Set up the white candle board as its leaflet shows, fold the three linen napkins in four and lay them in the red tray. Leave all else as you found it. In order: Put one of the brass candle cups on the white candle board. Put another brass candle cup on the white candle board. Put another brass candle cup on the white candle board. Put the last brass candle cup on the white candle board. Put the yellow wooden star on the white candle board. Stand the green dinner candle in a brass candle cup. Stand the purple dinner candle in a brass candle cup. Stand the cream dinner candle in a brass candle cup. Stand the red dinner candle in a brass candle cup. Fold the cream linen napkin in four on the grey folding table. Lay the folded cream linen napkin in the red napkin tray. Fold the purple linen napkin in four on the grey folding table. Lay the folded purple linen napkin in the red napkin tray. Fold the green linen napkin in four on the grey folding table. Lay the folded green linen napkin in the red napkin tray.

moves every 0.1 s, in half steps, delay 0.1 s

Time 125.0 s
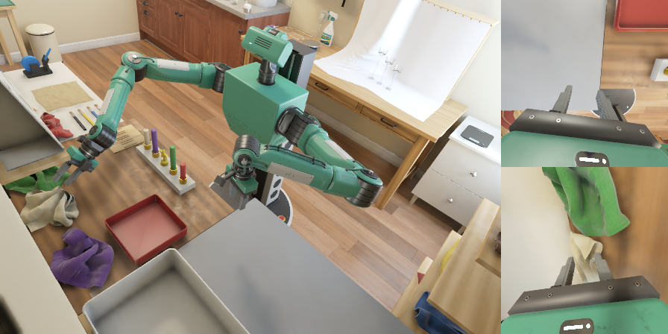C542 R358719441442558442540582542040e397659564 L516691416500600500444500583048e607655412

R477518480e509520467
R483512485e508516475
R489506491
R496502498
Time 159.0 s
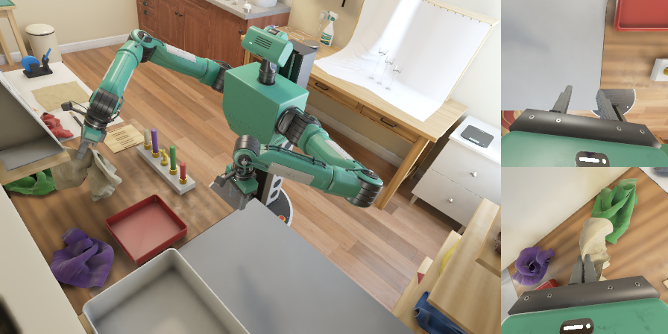C542 R379689447457584467464517592002e408632558 L516691416500600500444500583048e607655412

hold
R502496504
hold
hold
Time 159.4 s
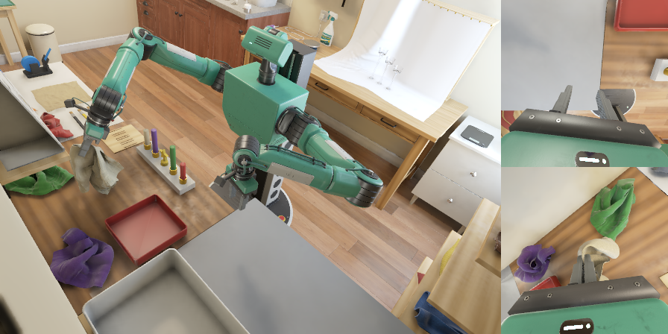C542 R381687448457584468464517592002e408631559 L516691416500600500444500583048e607655412

hold
R504484502
R510466503
R516448505e514476499
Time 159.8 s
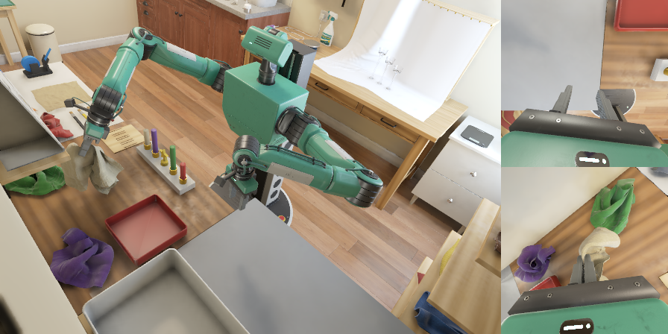C542 R381686448457584468464517592002e409631559 L516691416500600500444500583048e607655412

R518436507
R519428507
R519426507
R521426508
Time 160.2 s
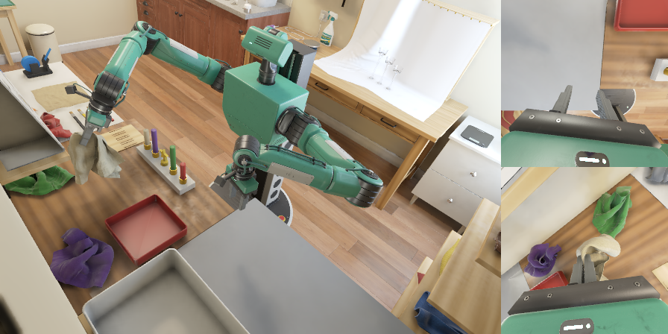C542 R385673449457584467464517592002e412624560 L516691416500600500444500583048e607655412

R525426508
R531430510502494502500
R537436513506486502500
R539444513508478505500
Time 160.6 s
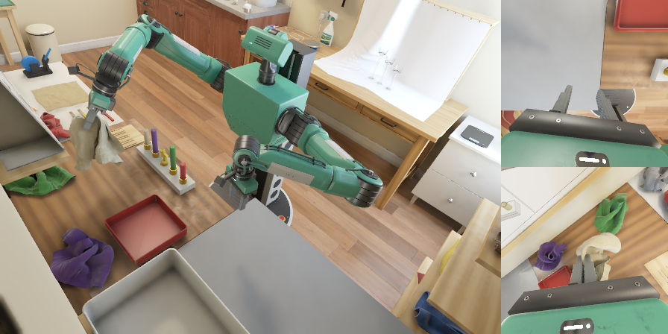C542 R391657450457584467463517591002e415618562 L516691416500600500444500583048e607655412

R543448513510472505500e516478505
R547452516512470505500
R551454516512470505500
R545458515512474505500
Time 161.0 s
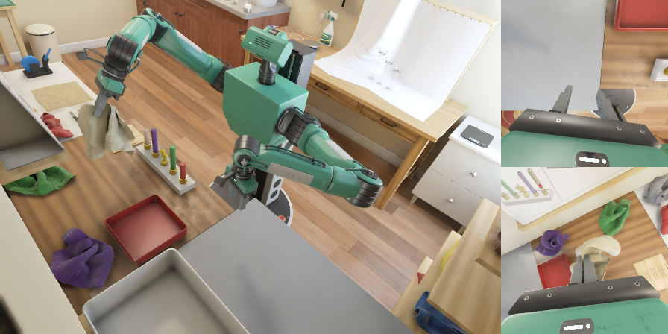C542 R400646452461585465445508583002e419613564 L516691416500600500444500583048e607655412

R537466513510478503500
R527476510506484502500
R518484507504490502500
R508490507502494500500
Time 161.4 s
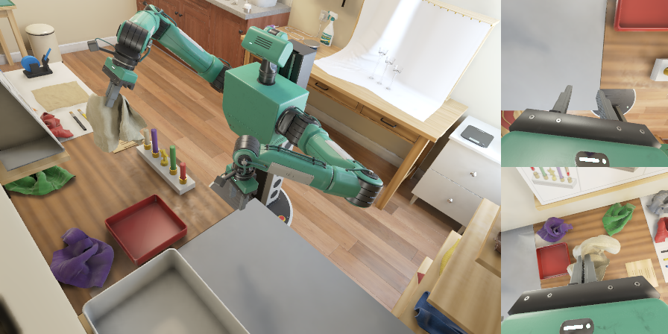C542 R409638454464587465432501573002e421610565 L516691416500600500444500583048e607655412

hold
hold
hold
hold
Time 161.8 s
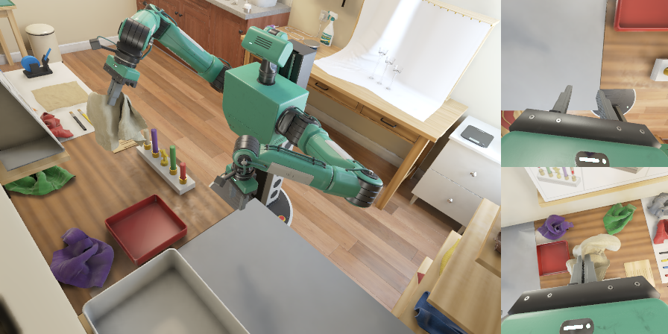C542 R410637455465587465430500571002e421610565 L516691416500600500444500583048e607655412

hold
hold
B500501500
B499510500
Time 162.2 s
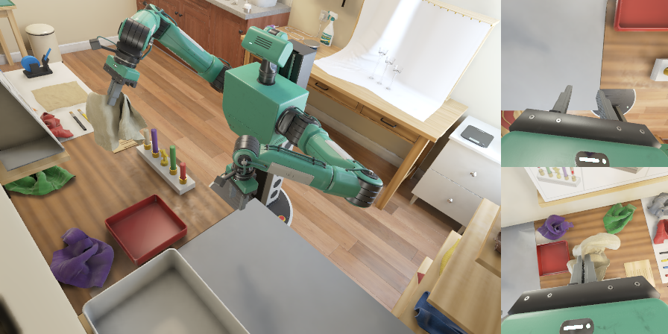C542 R410637455465587465430500571002e421610565 L516691416500600500444500583048e607655412

R502498502 B498524500
B496539500
B495549500
B495554500
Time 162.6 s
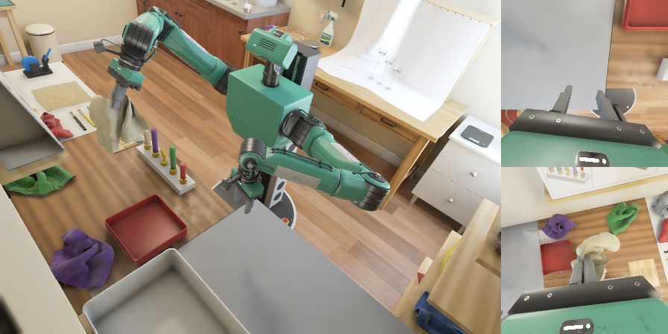C542 R416637449465587465430501571002e428610559 L523691411500600499444501583048e615655406

B495554500
B495549500
B496538500
B498524500
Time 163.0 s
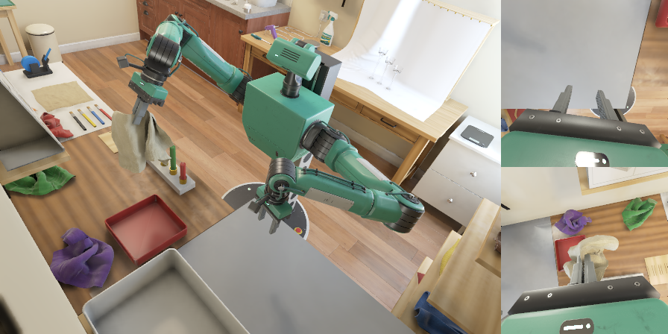C542 R436637433465587465430500571002e447610544 L542691394500600500444500583048e633655390

hold
hold
B500500500
B499502500
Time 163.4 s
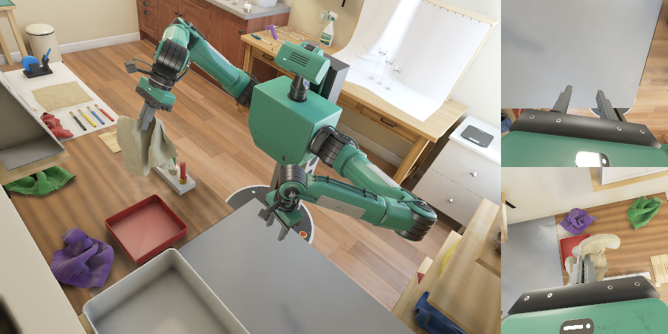C542 R439637429465587465430500571002e451610540 L546691391500600500444500583048e637654386

B499504500
B500505500
B500506500
B499506500
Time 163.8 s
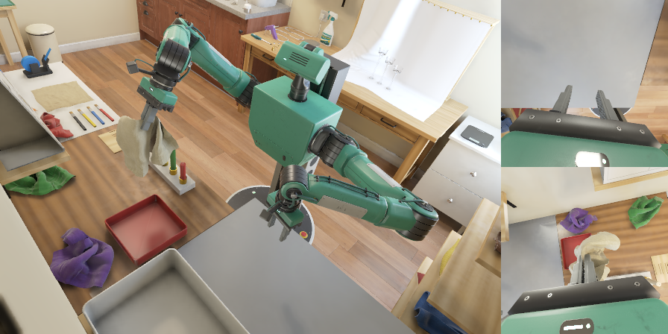C542 R441637428465587465430500571002e452610539 L548691390500600500444500583048e638655386

B499506500
B499507500
B499508500
B499508500
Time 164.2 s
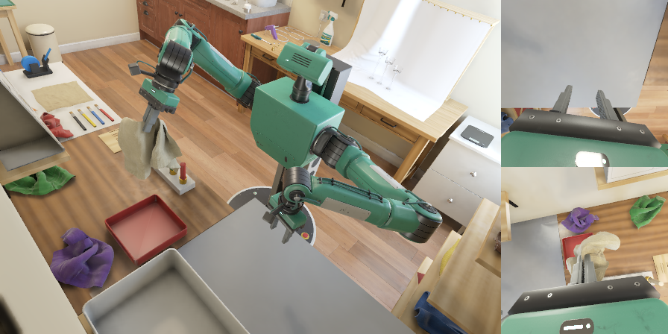C542 R443637427465587465430500571002e455610537 L549691388500600500444500583048e641655384

B500509500
B500509500
B499510499
B499510500
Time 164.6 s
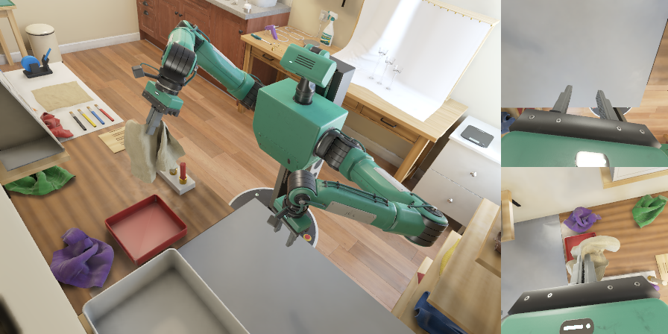C542 R446637424465587465430500571002e457610534 L552691385500600500444500583048e644655381

B499510500
B499510500
B499511500
B499511500
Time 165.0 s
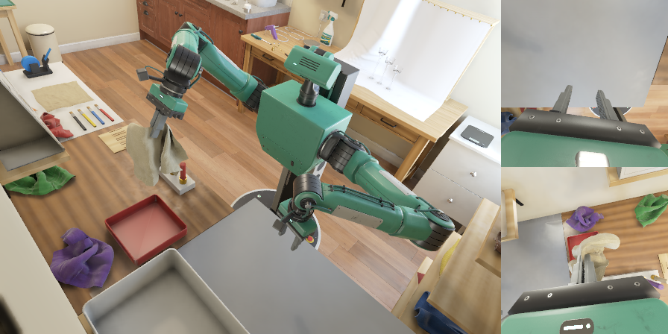C542 R449637421465587465430500571002e461610532 L556691383500600500444500583048e647655378

B499510500
B499510500
B499510500
B499510500
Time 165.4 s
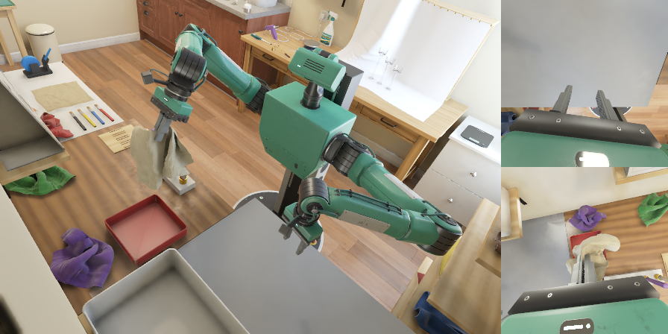C542 R453637418465587465430500571002e464610528 L559691380500600500444500583048e651655375

B499509500
B499509500
B499508500
B499508500
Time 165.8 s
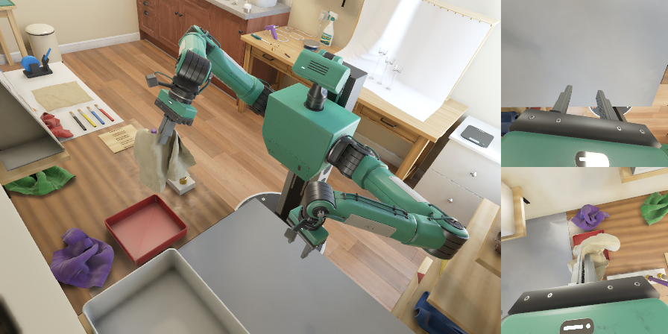C542 R456637415465587465430500571002e468610526 L563691377500600500444500583048e654655373

B499507500
B500506500
B500505500
B499505500
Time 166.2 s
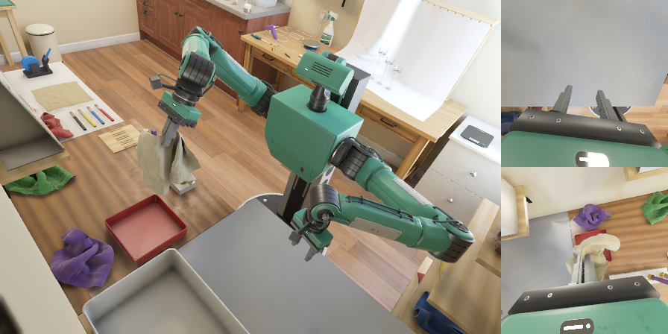C542 R459637413465587465430500571002e470610523 L565691375500600500444500583048e656655370

B499504500
B500503500
hold
hold
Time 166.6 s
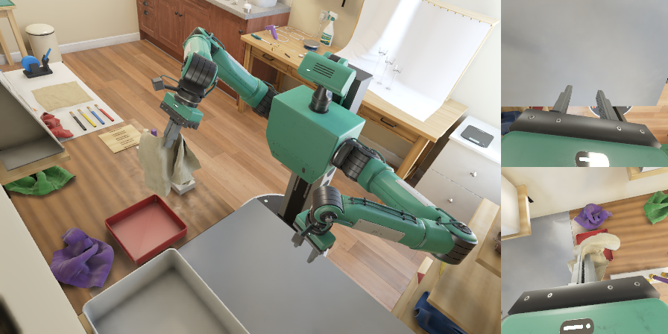C542 R460637412465587465430500571002e471610523 L566691374500600500444500583048e658655369

hold
hold
hold
hold
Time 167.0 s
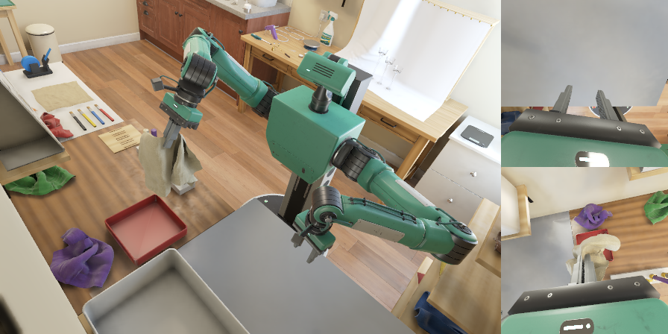C542 R460637412465587465430500571002e472610523 L566691374500600500444500583048e657655369

hold
hold
hold
hold
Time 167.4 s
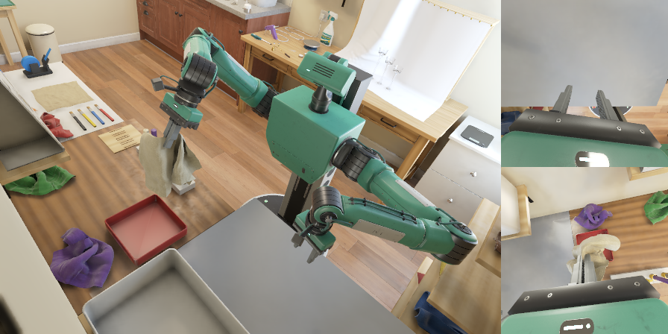C542 R460637412465587465430500571002e472610523 L566691374500600500444500583048e658655369

hold
hold
hold
hold
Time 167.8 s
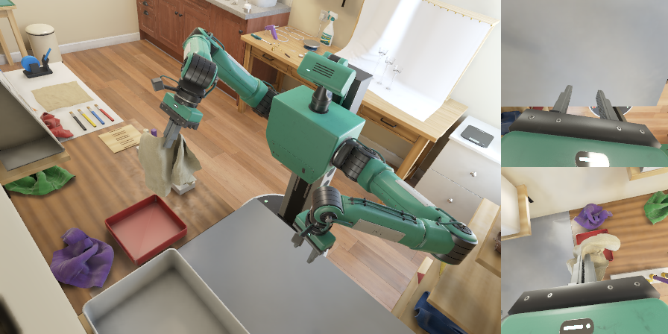C542 R460637412465587465430500571002e472610523 L566691374500600500444500583048e658655369

hold
hold
hold
hold
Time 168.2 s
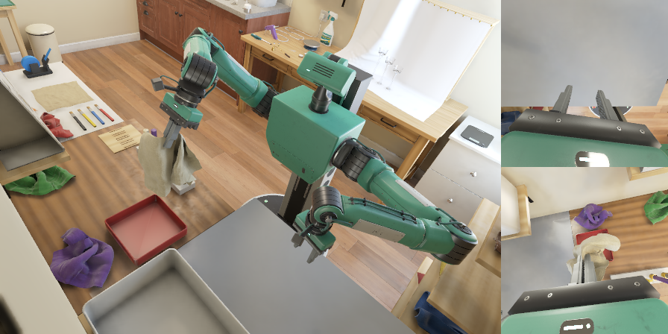C542 R460637412465587465430500571002e472610523 L566691374500600500444500583048e658655369

hold
hold
hold
hold
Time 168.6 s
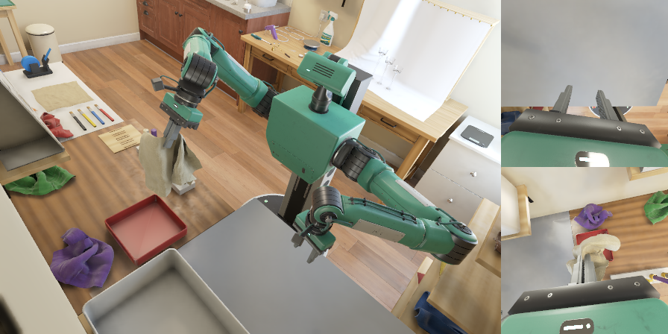C542 R460637412465587465430500571002e472610523 L566691374500600500444500583048e658655369

hold
hold
L494496506502494498500
L485496507504488496503
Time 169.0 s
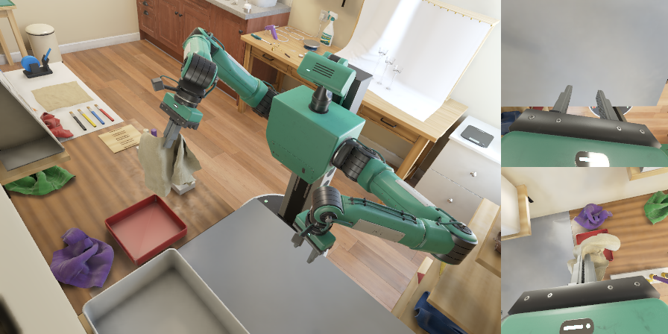C542 R460637412465587465430500571002e472610523 L566691374500600500443500582048e658655369

L477494508508480497500
L471494510510474495500
L467492514513472493500
L467492514513472493500
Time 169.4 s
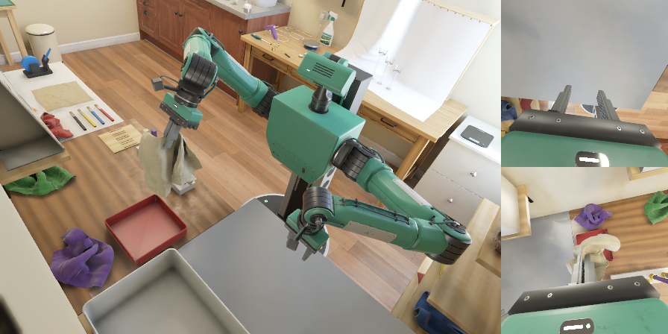C542 R460637412465587465430500571002e472610523 L560690376504600509429497570051e649652368

L467492514512472495500
L465492513512470495503
L465492513513470493500
L465492513513470493500e462486499
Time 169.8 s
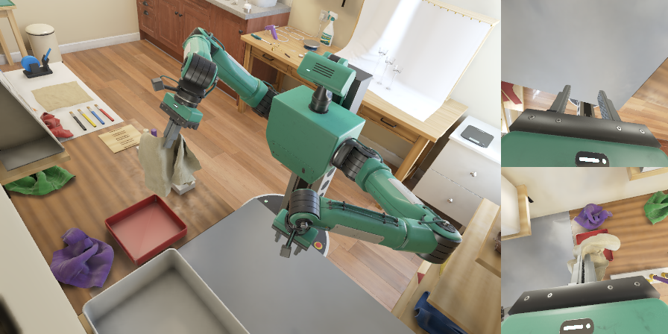C542 R460637412465587465430500571002e472610523 L553689378505598518416495554054e643651367

L465492513510470495500
L465490513510472495503
L465492513512472495500
L463492513512470495500
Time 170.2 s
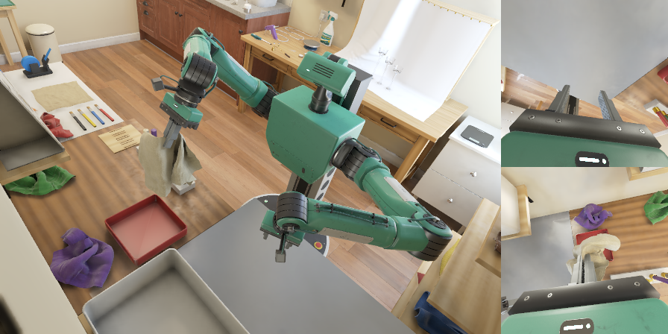C542 R460637412465587465430500571002e472610523 L544687381505595530405496531057e634649367

L465490513513470493500
L465490513513470493503
L465490513512470495500
L465490511514472497500
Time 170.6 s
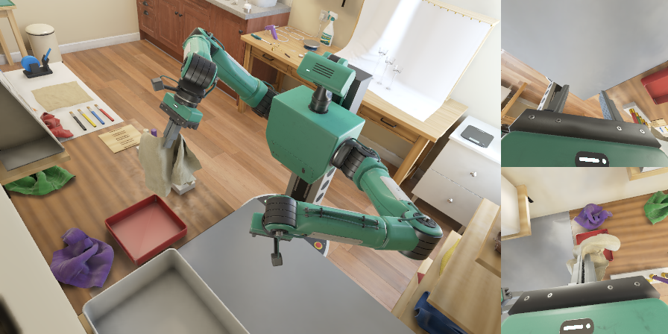C542 R460637412465587465430500571002e472610523 L537685383503592538401499510060e629648367

L469490512518476501500
L471490512521478508500
L471488512521478512500e502512496
L471488512523480512500e500514496
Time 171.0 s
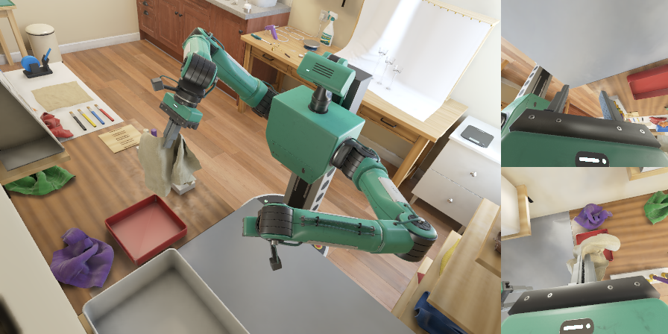C542 R460637412465587465430500571002e472610523 L530684385492586551400496491060e626650366

L471488512523480512500e502516496
L471488510523480512500e506520496
L471488510523480512500e504524494
L471488510523478512500
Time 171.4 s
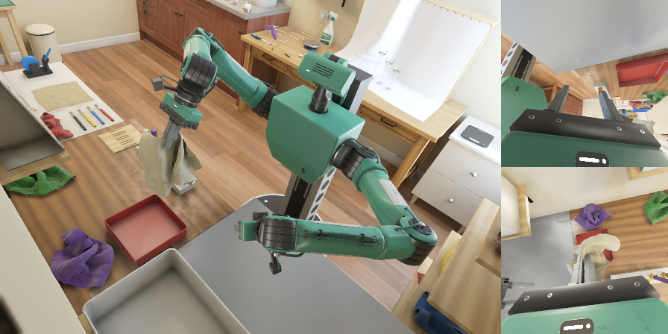C542 R460637412465587465430500571002e472610523 L523681387477574563404491475060e627653365

L471486510521478512500
L471486510521480512500
L471488510523480510500e502536494
L471486508523480512500e504544494
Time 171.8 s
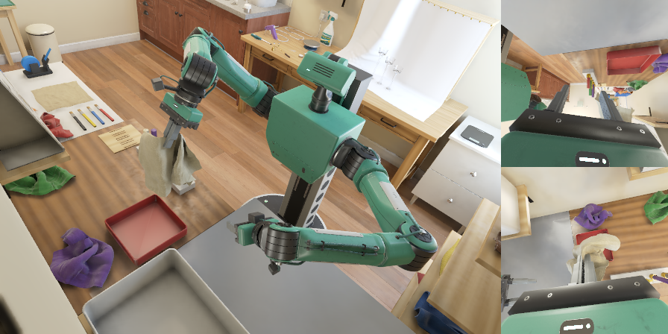C542 R460637412465587465430500571002e471610523 L517679388460560570410489458060e630658364

L473486508523478512500e504548494
L473486508523478512500e506548496
Re500502494 L471486506523480512500e502550496
L471486506523480510500e498554496
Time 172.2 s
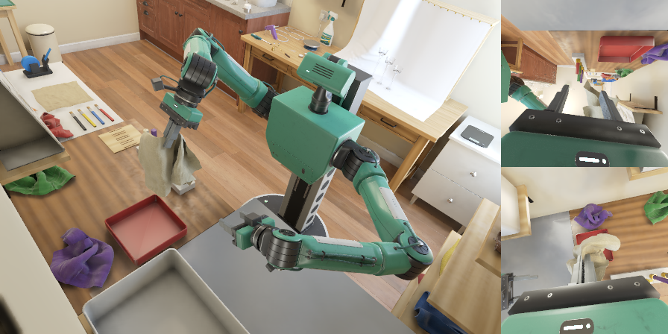C542 R460637412465587465430500571002e472610523 L510676390445543571419491442060e632668363

Re498496496 L471486506523478512500e500550500
L473488506523480512500e500548500
Re498508494 L475486506521482510500e496548502
L480488504518484507500e494548504
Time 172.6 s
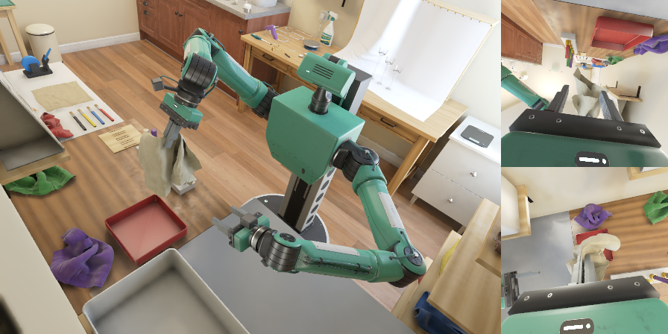C542 R460638412465587465430500571002e472610523 L504674390431526568429497430060e633678363

L486490505512488507500e496536504
L492496503508492505500e496524502
L496496504
hold
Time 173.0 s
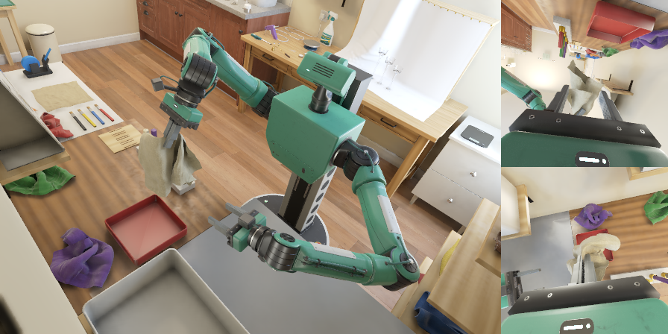C542 R460637412465587465430500571002e471610523 L501672391425518564435501424060e632686364

hold
hold
hold
L500500504
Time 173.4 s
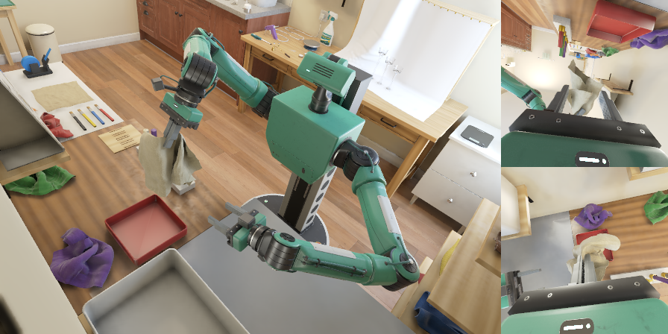C542 R460637412465587465430500571002e472610523 L501672391425518564435500424060e632686364

L501504518500496502500
L499508534500492502500
L500514552500486502500
L499520566502482502500
